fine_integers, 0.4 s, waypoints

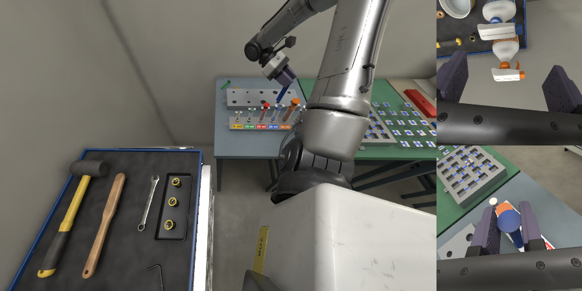R 86 -630 247, -87 25 -42, 28 96 -1, 27. L 378 366 500, 0 0 -100, 0 100 0, 94. Base. Head -71 60. Camera 182 -63 605, 16 -48 -86, -95 -32 0
8571,-63040,24706,-2954,-19882,-1754,2670,37758,36633,49971,-2,-31410,-7,9400,0,0,0,-12405,10400

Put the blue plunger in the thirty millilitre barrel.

8133,-61545,24559,-3189,-19001,-2200,2074,37776,36643,49962,-2,-31411,6,9400,-6,-2,0,-12387,10397
